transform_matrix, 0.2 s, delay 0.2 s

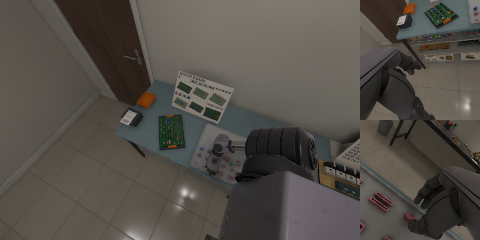R 68 -288 46, 0 7 -100, -9 99 7, 28, tips 15 25 125, 22 69 125, 5 68 125, -11 40 66, -27 38 59. L 346 280 370, -23 8 -97, -55 81 20, 96, tips 15 12 123, 26 -105 124, 5 -106 125, -16 -106 122, -40 -102 103. Base. Head -64 60. Camera 189 -60 936, 22 -45 -87, -90 -44 0
right matrix: -0.996 -0.095 -0.002 0.068 -0.095 0.993 0.067 -0.288 -0.004 0.066 -0.998 0.046; gripper: 0.028; thumb: 0.015 0.025 0.125; index: 0.022 0.069 0.125; middle: 0.005 0.068 0.125; ring: -0.011 0.040 0.066; little: -0.027 0.038 0.059
left matrix: -0.803 -0.548 -0.233 0.346 -0.577 0.813 0.079 0.280 0.146 0.198 -0.969 0.370; gripper: 0.096; thumb: 0.015 0.012 0.123; index: 0.026 -0.105 0.124; middle: 0.005 -0.106 0.125; ring: -0.016 -0.106 0.122; little: -0.040 -0.102 0.103
base: 0.000 0.000 0.000
head: -1.118 1.049

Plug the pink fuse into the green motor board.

right matrix: -0.996 -0.086 0.002 0.068 -0.086 0.995 0.058 -0.289 -0.007 0.058 -0.998 0.038; gripper: 0.018; thumb: 0.015 0.031 0.125; index: 0.022 0.065 0.125; middle: 0.005 0.063 0.125; ring: -0.012 0.040 0.065
left matrix: -0.803 -0.548 -0.233 0.346 -0.578 0.813 0.078 0.280 0.147 0.198 -0.969 0.370
